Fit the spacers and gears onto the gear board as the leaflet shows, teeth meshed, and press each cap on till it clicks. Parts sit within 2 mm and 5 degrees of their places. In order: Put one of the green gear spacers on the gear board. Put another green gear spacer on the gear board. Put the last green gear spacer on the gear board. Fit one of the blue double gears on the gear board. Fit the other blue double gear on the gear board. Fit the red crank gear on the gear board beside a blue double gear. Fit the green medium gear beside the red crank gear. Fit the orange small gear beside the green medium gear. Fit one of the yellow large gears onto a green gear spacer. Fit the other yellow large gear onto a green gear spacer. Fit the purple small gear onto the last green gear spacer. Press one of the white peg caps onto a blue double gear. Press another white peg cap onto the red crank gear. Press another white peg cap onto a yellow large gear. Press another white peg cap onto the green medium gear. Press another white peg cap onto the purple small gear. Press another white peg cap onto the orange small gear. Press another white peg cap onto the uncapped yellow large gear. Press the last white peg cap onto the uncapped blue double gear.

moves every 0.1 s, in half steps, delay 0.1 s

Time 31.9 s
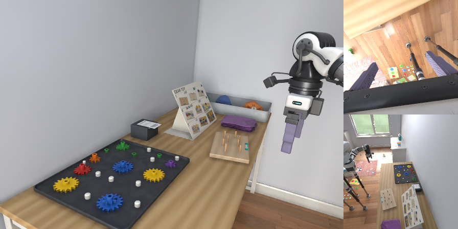C519 R575562386500600501559499581110e622545320

hold
B503501500
B511504500
B522508500
B533512499
B542516499
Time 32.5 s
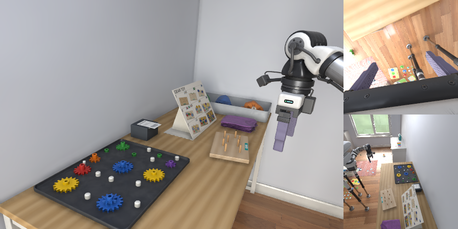C519 R566562389500600501559499581110e613545323

B550518499
B556520499
B560522499
B561523499
B561522498
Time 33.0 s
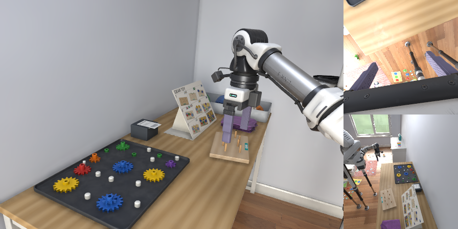C519 R535562398500600501559499581110e582545332

B559521498
B555520499
B548518499
B540515499
B531511500
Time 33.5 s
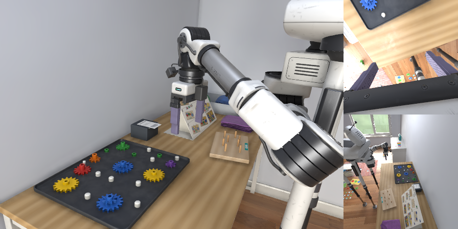C519 R506562407500600501559499580110e553545341

B521507500
B510504500
hold
hold
hold
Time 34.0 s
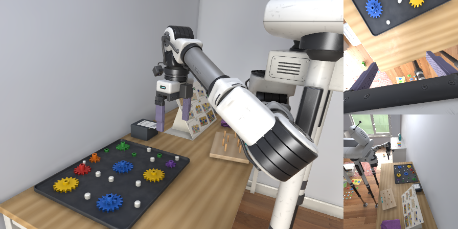C519 R501562409500600501559499580110e547545343

hold
hold
hold
R499500516500500500460e499476502
R495500539500500500460e498444506
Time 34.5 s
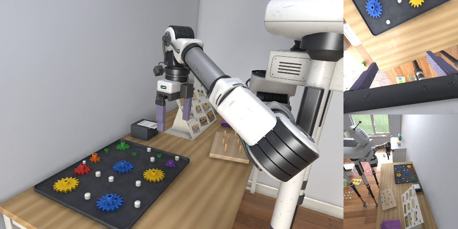C519 R501562410500600501559499580110e547543343

R491500564500500500460e487408519
R487500587e466402533
R484500609e430422550
R482500623502500501460e407444563
R480500628502500501460e400450578
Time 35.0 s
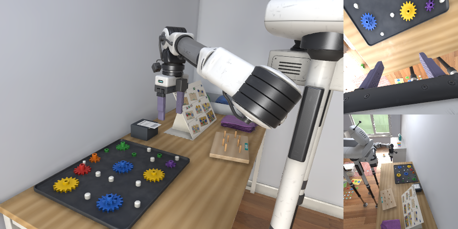C519 R497562435500600500559500580067e533522354

R480500628500500500469
R482500629e400472595
R482500629e397498604
R480500628e408500610
R480502628e423496615
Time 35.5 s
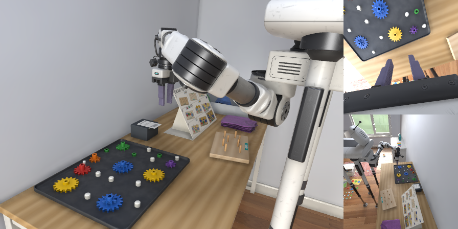C519 R492562469501600500559500580036e507515381

R480512626501500503500e425520616
R482530621e434532613
R485558599
R491580571
R494594542
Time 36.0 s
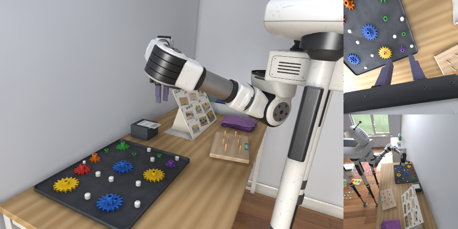C519 R488574497500600499559500580036e492521407

R497604520
R497608508
R499606502
R500606500
R502606501
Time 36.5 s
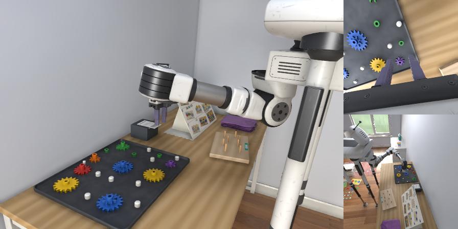C519 R488603500500600499559500581036e488535410

R500600500
R500588500
R500564500
R500542500
R500520500
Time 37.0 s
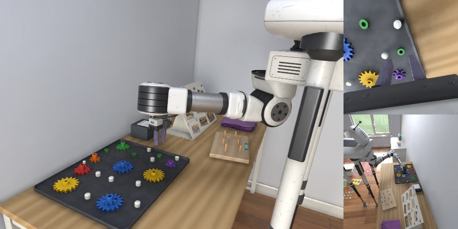C519 R488623500500600500559500581036e486545412

hold
hold
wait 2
R500518500
R503536499
R502550501
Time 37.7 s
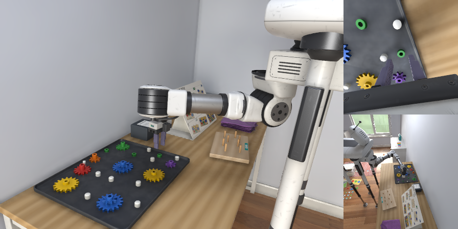C519 R488628500500600500559500580036e486548412

R500552500
R500544500
R501532498
R500516500
R500504500
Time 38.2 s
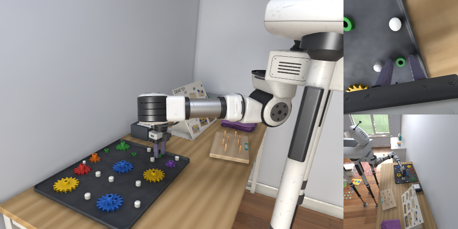C519 R488638500500600499559501580036e486553413

hold
R500500500500500500464
R500500500
hold
hold
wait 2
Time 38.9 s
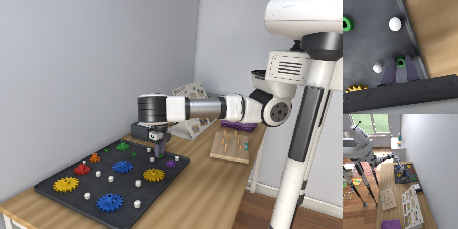C519 R488638500500600499559501580021e486553413

R500496500
R500478500
R500460500
R500454500
R500460500
R498476499
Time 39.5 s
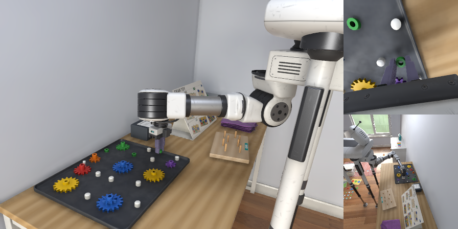C519 R488630500500600500559500580021e486548412

R500492500
hold
hold
hold
R502484501
R506462502
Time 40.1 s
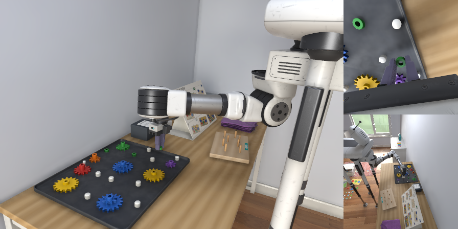C519 R488628500500600499559500580021e486546412

R519438506
R540426514
R573434527
R602452537
R615476541
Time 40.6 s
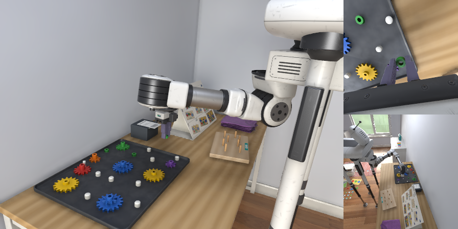C519 R500611504500600500559500581021e486537418

R621492541
R621500543
R621500543
R622500544e509508604
R622500544
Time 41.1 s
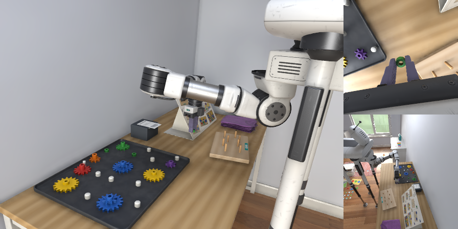C519 R533609516500600499559501581021e487536443

R621504543
R617510542500500500500
R602524537
R581536528
R549538517
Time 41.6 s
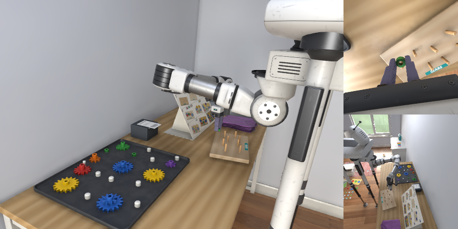C519 R564613526499600499559501581021e496539472

R521532507
R506518502
hold
hold
R502508507
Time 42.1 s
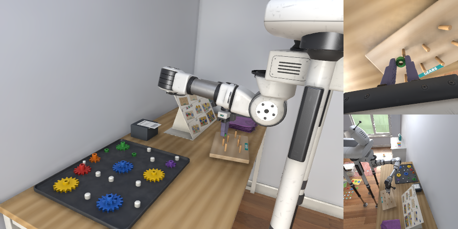C519 R568618528500600499559501581021e498542475

R504516512
R503520510
R501518504503500499500
R502518501
R500518500
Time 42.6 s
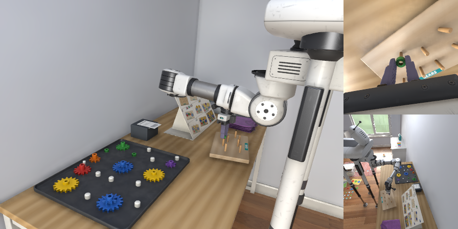C519 R569623530500600500559500581021e498544476

R500522500
R500526500
R500528500
R500528500
R500524500
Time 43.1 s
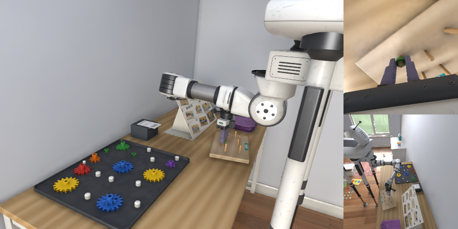C519 R569630530500600500559500580021e499548477

R500520500
R500514500
R500510500
hold
R500502500
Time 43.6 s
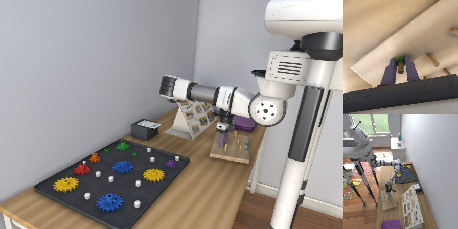C519 R569634530500600500559500580021e499550478

hold
hold
R500502500500500500515
hold
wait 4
R500482500
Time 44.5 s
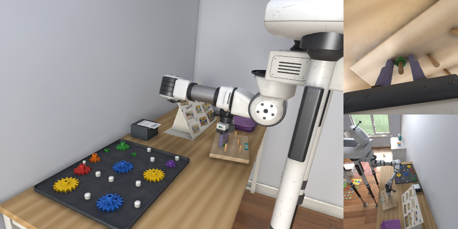C519 R569634530500600500559500580036e499550478

R500460500
R496434499
R488418498
R458416488
R421426477
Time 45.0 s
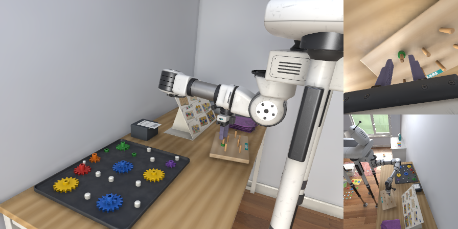C519 R567619529500600500559500580036e496540472

R392450470e460478400
R379476465
R375494464
R372498465
R372500465
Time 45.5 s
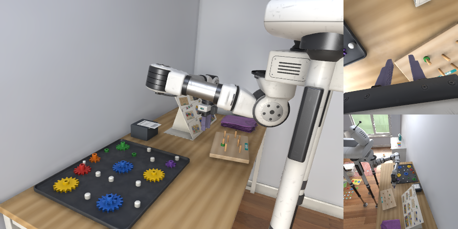C519 R536609521501600500559499580036e487537442

R373502463
R373502463
R372500465
R372500465
R372500465
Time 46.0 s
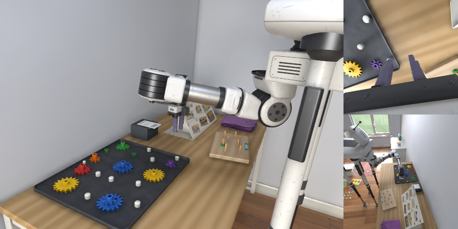C519 R501609511501600500559499580036e486538421

R372502465
R374506466
R380522468
R392540470
R420562479
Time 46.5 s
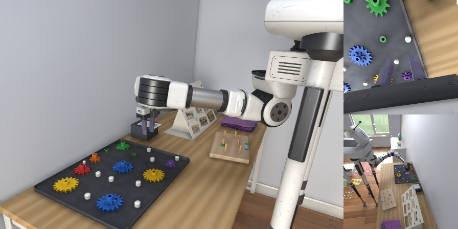C519 R468613502501600500559499580036e486542414

R449574487
R476564496
R492544499
R500522500
hold
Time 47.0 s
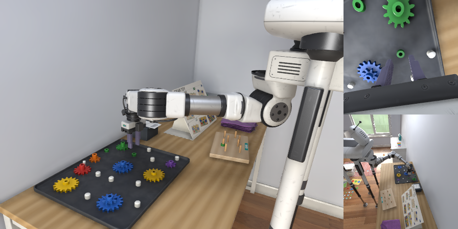C519 R458628499500600500559500580036e486550415

hold
hold
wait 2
R500512500
R500526500
R500536500
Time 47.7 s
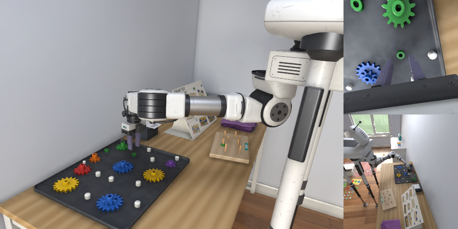C519 R458630499500600500559500581036e485551415

R500536500
R500530500
R500524500
R498514499
hold
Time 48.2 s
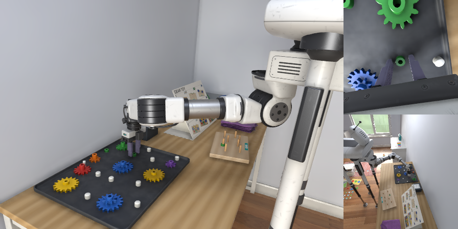C519 R458638499500600500559500580036e485555416

R500500500
R500500500500500500464
R500500500
hold
hold
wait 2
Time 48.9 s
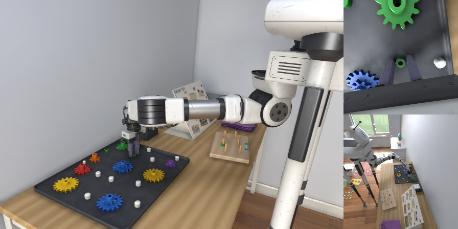C519 R458638499500600500559500580021e485555416

R500496500
R500478500
R500460500
R500454500
R500460500
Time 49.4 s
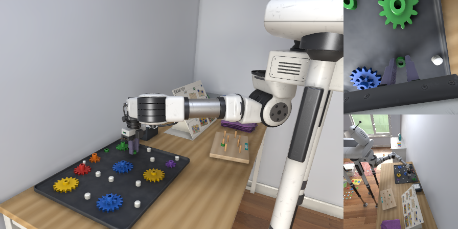C519 R458632499500600500559500581021e485551415

R500476500
hold
hold
hold
R502482501
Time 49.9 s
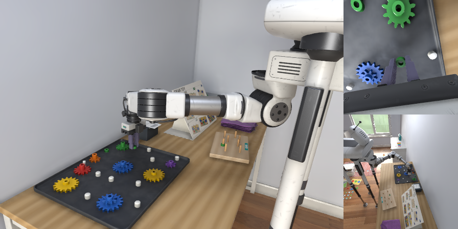C519 R458628499500600500559500580021e486550415

R506462502
R521438507
R542426514e502466501
R573434527
R602452537
